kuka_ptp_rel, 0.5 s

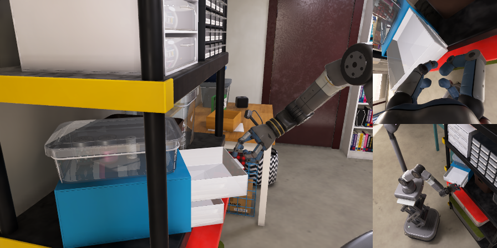R joints 15 37 97 68 63 55, 489 72 124, 31 77 -56, -22 -52 -83, 7, tips 0 0 123, 19 0 91, 0 20 91, -19 0 91. Torso joints 334. Camera -135 607 477, 83 -48 -30, -50 -87 -1

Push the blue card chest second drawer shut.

PTP_REL {A1 -6.51, A2 2.02, A3 -1.93, A4 5.39, A5 -3.27, A6 0.78}
GRIP(6.8)
